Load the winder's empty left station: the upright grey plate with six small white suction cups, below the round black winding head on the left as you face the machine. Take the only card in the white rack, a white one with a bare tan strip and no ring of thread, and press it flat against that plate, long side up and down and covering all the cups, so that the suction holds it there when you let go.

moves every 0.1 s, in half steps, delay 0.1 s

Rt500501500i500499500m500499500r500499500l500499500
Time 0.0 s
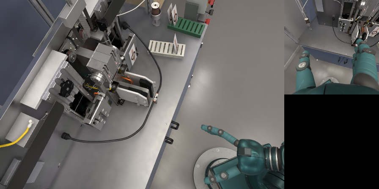C569 R533667257416553511512500599126t500424645i535573647m512573647r488573647l465573647

Rt500495497i500497500m500497500r500497500l500497500
Rt500500499i500483505m500483505r500483505l500483505
Rt500501500i500483505m500483505r500483505l500483505
Rt500503501i500483504m500483504r500483504l500483504
Rt500504501i500484502m500482502r500482502l500482502
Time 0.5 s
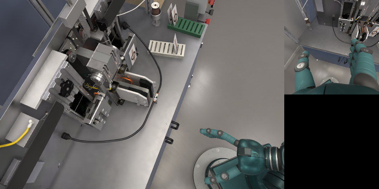C569 R533667257416553511512500599114t500424644i535557651m512557651r488557651l465557651

Rt500504501i500488501m500482502r500482502l500482502
Rt500504501i500489500m500483501r500483501l500483501
Rt500505501i500492500m500483500r500483500l500483500
Rt500506501i500493499m500483499r500483499l500483499
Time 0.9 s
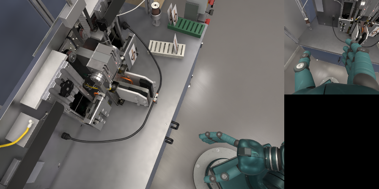C569 R533667257416553511512500599090t500428645i535543652m512537653r488537653l465537653

Rt500507501i500494499m500483498r500483498l500483498
Rt500508501i500495499m500483497r500483497l500483497
Rt500510500i500495498m500483496r500483496l500483496
Rt500510500i500495498m500484495r500484495l500484495
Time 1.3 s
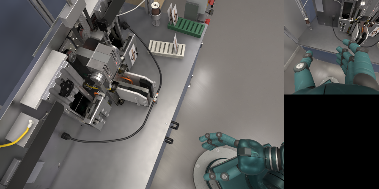C569 R533667257416553511512500599062t500436646i535537651m512517650r488517650l465517650

R486498523498502498500t500511500i500495498m500485494r500488495l500484494
R465494560495506497500t500511500i500495498m500488495r500491496l500485494
R453494591493508495500t500511499i500495498m500491495r500494496l500486493
R452496599493508495500t500511498i500496498m500494496r500495496l500490494
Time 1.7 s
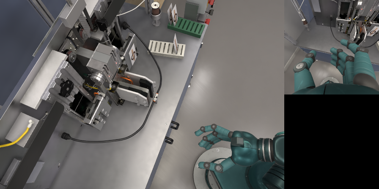C569 R527666268417555512516502599037t500447646i535530648m512501644r488504645l465499643

R457500602493510495500m500496496l500493495
R461504603493510497500m500497496l500496495
R468508606491508498500m500497496l500496496
R472514607491508498500m500497496l500497496
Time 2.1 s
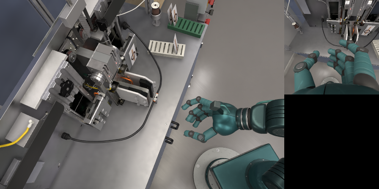C569 R519667290420558514522507597025t500455645i535528647m512496639r488501642l465491636

R479518608493508497500m500497496l500497495
R483520607494510499500
R489524608492510500500l500498495
R492528605492508500500l500498495
